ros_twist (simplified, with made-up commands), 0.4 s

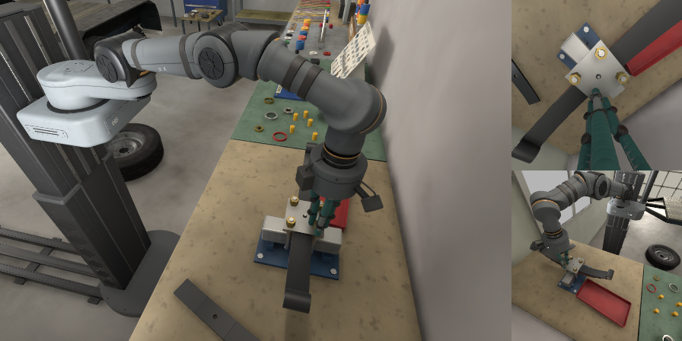R 702 -145 164, -1 0 -100, 2 100 0, 18. Base. Camera 633 -539 669, -14 72 -68, 98 21 2

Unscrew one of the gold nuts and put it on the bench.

twist: {linear: {x: 0.000, y: 0.000, z: 0.000}, angular: {x: 0.02, y: 0.00, z: 1.85}}
gripper: {position: 0.014}
cmd_vel: {linear: {x: 0.000, y: 0.000}, angular: {z: 0.000}}
